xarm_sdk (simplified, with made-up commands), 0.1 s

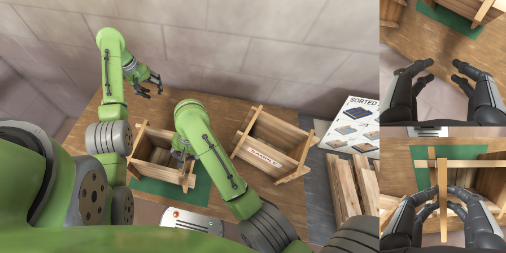R 317 84 247, 1 8 -100, 0 100 8, 8, tips 19 -11 146, 18 13 146, -18 12 146, -18 -12 146. L 553 282 274, 13 -32 -94, -37 87 -34, 36, tips 18 26 146, 18 -26 147, -18 -26 147, -18 26 146. Base. Head 13 60. Camera 96 16 848, 48 11 -87, 22 -97 0
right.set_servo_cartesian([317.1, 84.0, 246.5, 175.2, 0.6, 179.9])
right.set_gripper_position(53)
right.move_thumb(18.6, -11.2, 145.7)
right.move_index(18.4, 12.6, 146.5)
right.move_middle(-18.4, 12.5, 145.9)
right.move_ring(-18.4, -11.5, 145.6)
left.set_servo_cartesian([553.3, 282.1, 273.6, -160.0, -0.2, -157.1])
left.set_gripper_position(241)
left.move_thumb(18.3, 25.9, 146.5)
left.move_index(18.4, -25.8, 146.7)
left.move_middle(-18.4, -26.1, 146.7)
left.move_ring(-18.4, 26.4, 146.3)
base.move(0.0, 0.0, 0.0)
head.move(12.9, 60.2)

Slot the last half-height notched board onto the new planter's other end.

right.set_servo_cartesian([297.5, 70.3, 242.5, 179.8, 0.0, 178.4])
right.set_gripper_position(0)
right.move_thumb(18.6, 21.0, 125.3)
right.move_index(18.4, -33.0, 113.0)
right.move_middle(-18.4, -30.5, 115.0)
right.move_ring(-18.4, 31.0, 113.9)
left.set_servo_cartesian([554.2, 282.0, 273.4, -160.0, -0.1, -157.1])
left.set_gripper_position(245)
left.move_thumb(18.3, 25.5, 146.4)
left.move_index(18.4, -26.2, 146.6)
left.move_middle(-18.4, -25.9, 146.8)
left.move_ring(-18.4, 25.7, 146.4)
base.move(0.1, 0.1, 0.0)
